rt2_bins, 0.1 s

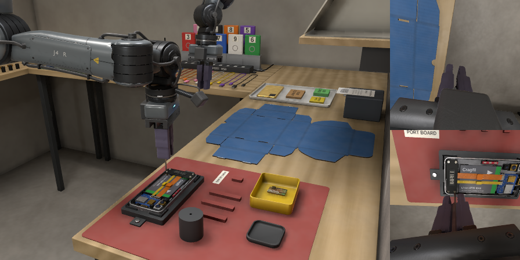R 350 -125 75, 0 0 -100, 23 -97 0, 12. L 269 248 126, 0 -17 -99, -100 -1 0, 10. Base. Camera 754 -761 426, -42 83 -37, 89 45 -2

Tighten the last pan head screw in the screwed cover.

0 129 128 127 128 128 128 255 128 128 128 128 128 128 228 128 128 128
